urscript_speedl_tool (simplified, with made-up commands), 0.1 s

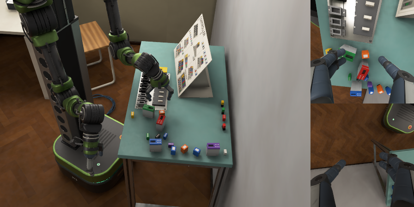R -237 1150 745, 0 100 0, 14 0 99, 79, tips 0 -49 146, 12 48 147, -12 48 147. L 29 1190 1157, 0 100 1, 100 0 -4, 77, tips 0 48 145, 12 -47 146, -12 -46 146. Base. Camera 1303, 0 73 68, 100 -1 0

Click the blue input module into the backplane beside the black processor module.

right: speedl(in_tool([0.001, -0.003, 0.002, 0.00, 0.00, 0.00]), a=5)
right: rq_move(92)
right: set_thumb([0.000, 0.000, 0.000])
right: set_index([0.000, 0.000, 0.000])
right: set_middle([0.000, 0.000, 0.000])
left: speedl(in_tool([-0.284, -0.017, 0.012, 0.04, -0.01, -0.07]), a=5)
left: rq_move(98)
left: set_thumb([0.000, 0.000, 0.000])
left: set_index([0.000, 0.000, 0.000])
left: set_middle([0.000, 0.000, 0.000])
set_base([0.000, 0.000, 0.00])
